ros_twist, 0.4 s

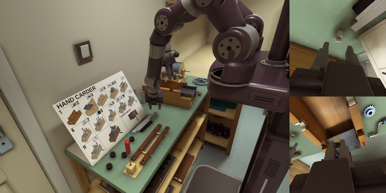R 440 -151 171, -25 6 -97, -18 -98 -1, 13. L 431 71 63, 19 -34 -92, 88 47 0, 42. Base. Camera -5 752 581, 52 -70 -48, -82 -56 -7

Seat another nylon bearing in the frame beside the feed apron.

right_twist: {linear: {x: -0.057, y: -0.137, z: -0.043}, angular: {x: 0.02, y: 0.00, z: 0.57}}
right_gripper: {position: 0.000}
left_twist: {linear: {x: 0.000, y: -0.002, z: 0.000}, angular: {x: 0.00, y: 0.00, z: 0.00}}
left_gripper: {position: 0.042}
cmd_vel: {linear: {x: 0.000, y: 0.000}, angular: {z: 0.000}}
